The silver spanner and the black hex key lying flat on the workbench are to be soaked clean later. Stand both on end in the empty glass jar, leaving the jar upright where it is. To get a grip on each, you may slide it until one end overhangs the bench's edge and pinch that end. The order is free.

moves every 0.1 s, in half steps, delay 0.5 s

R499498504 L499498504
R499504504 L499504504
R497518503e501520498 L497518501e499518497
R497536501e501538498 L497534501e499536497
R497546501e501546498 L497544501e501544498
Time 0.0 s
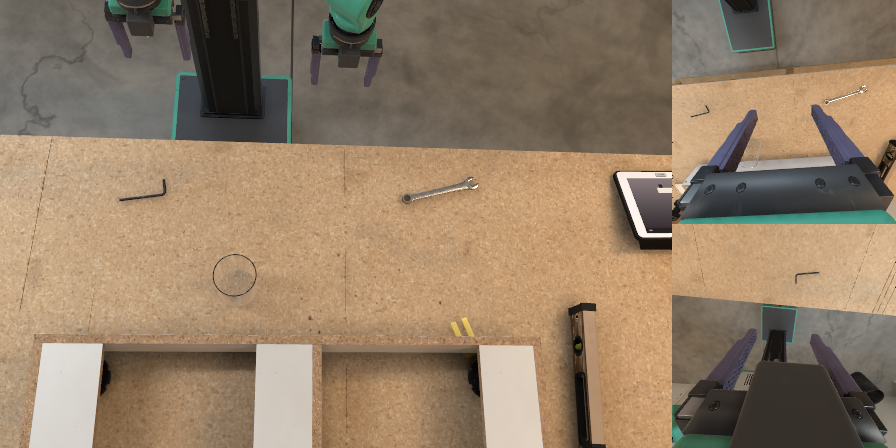C571 R451732394500600500400500500080e399694441 L526749395500600500600500501080e554704463

R499548502e498544499 L499546502e501544498
R499542504e498544499 L499542504e500542500
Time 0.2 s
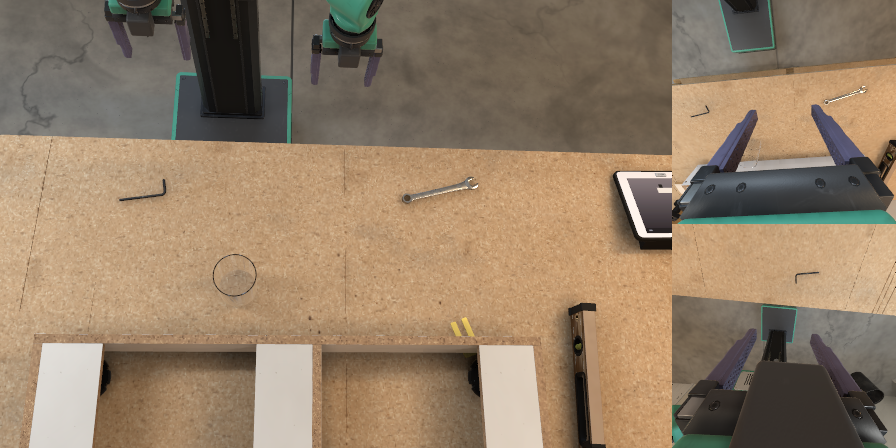C571 R452732394500600500400500500080e398694441 L527749395500600500600500501080e554705463

R499528504e504542499 L499530504e496538499
R497512503e504524499
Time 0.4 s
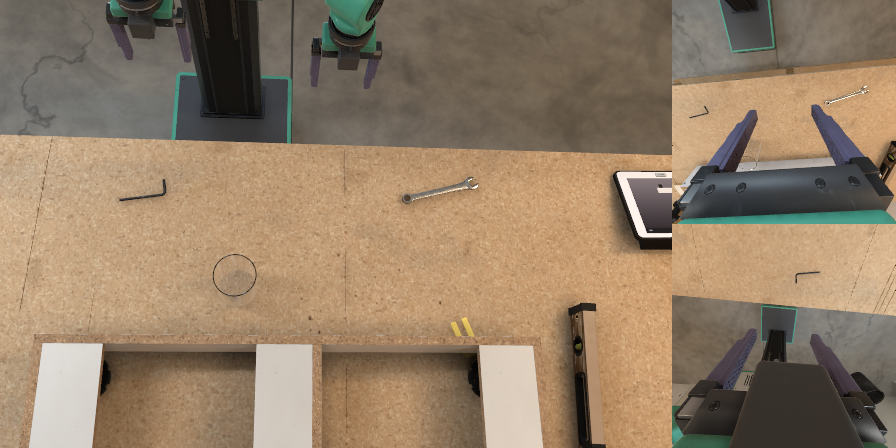C571 R451736394500600500400500500080e398698441 L526753395500600500600500501080e554708463

hold
L497498503
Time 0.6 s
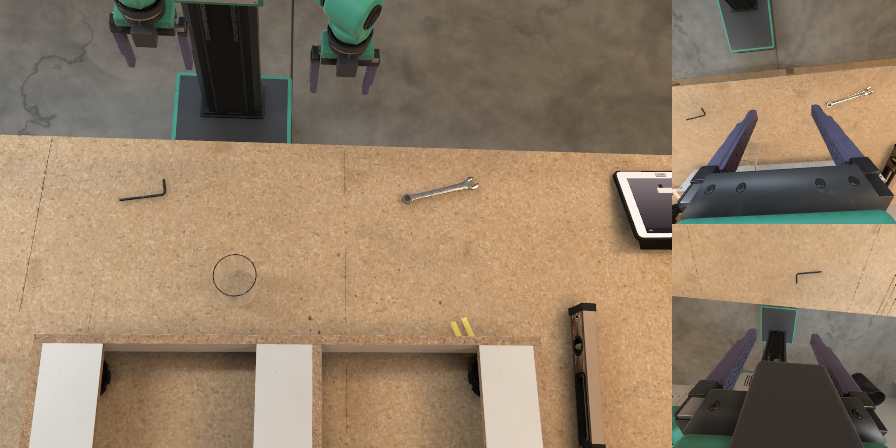C571 R452743394500600500400500500080e398703441 L527759395500600500600500501080e554713463

hold
hold
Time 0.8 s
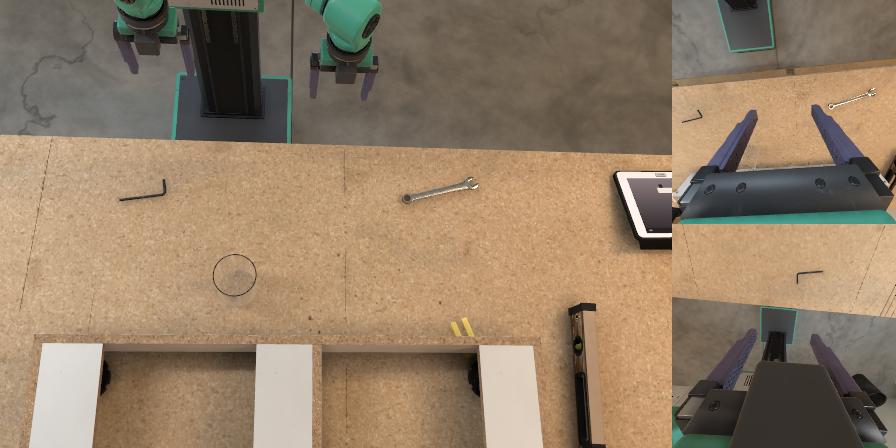C571 R452745394500600500400500500080e398707441 L527762395500600500600500501080e554718463

R491512495501508496460 L510508495501508496460
R483524487503518492460 L525518490503518491460
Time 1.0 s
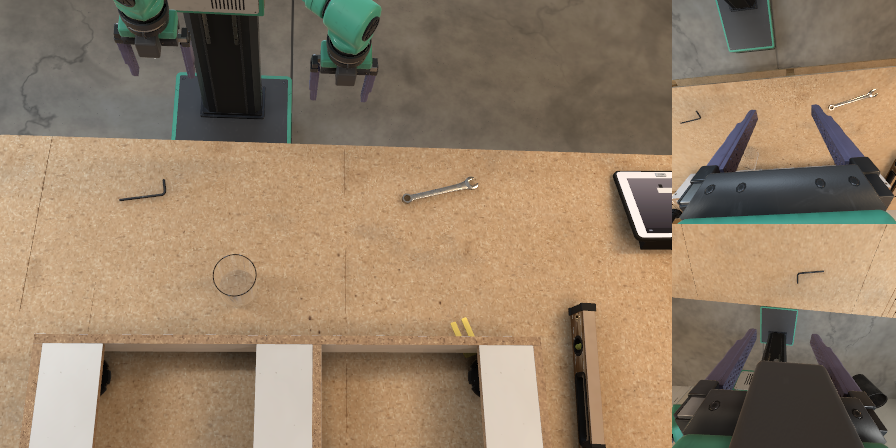C571 R452746394500600500400500500080e399708441 L527762395500600500600500501080e554718463

R477534481502526488460 L534526483505526487461
R472540479503530486460e455524488 L539530480506530485500
